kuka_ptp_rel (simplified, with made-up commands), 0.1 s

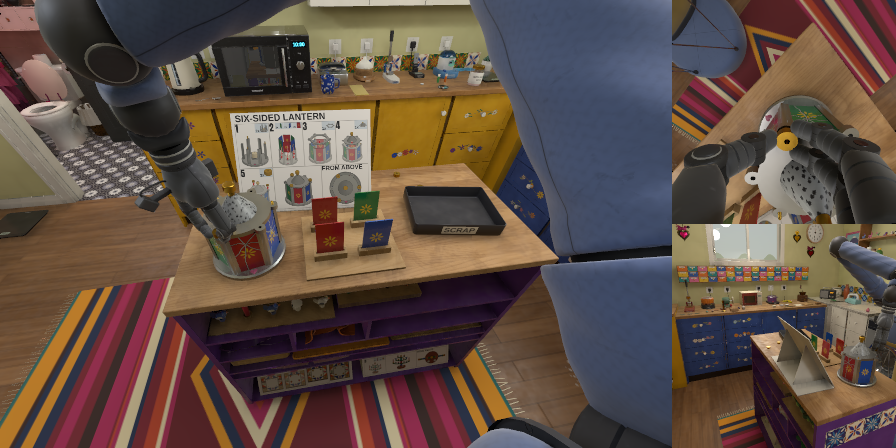R joints 125 4 -103 115 -70 23 160, 570 156 167, 10 -4 -99, 76 65 5, 13, tips 0 -18 176, 15 17 178, -15 17 177. Torso joints 573. Camera 137 -17 554, 72 -13 -68, -18 -98 0

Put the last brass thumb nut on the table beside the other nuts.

PTP_REL {A1 0.32, A2 -0.17, A3 -0.36, A4 -0.11, A5 0.36, A6 0.36, A7 -7.32}
GRIP(0.0)
